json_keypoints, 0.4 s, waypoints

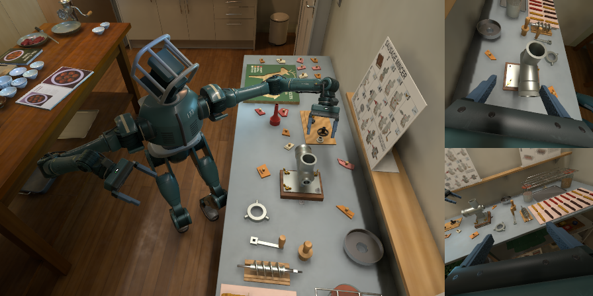R 434 -242 338, 65 64 -40, 70 -72 -1, 110. L 473 512 254, 49 -47 -73, -68 -74 2, 90. Base. Camera 1071 -239 1118, -62 29 -73, 47 88 -5
{"right": {"points": [355.0, -318.9, 386.0, 388.1, -195.4, 338.2, 478.9, -288.5, 337.4]}, "left": {"points": [414.6, 569.0, 341.6, 436.3, 471.6, 255.2, 510.6, 552.5, 252.6]}, "base": [0.0, 0.0, 0.000]}

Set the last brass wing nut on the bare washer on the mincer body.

{"right": {"points": [353.1, -316.3, 387.5, 386.4, -193.0, 339.4, 477.1, -286.1, 339.1]}, "left": {"points": [412.3, 571.8, 341.0, 434.5, 474.2, 255.1, 508.6, 555.0, 252.3]}, "base": [-49.0, 35.0, 0.163]}
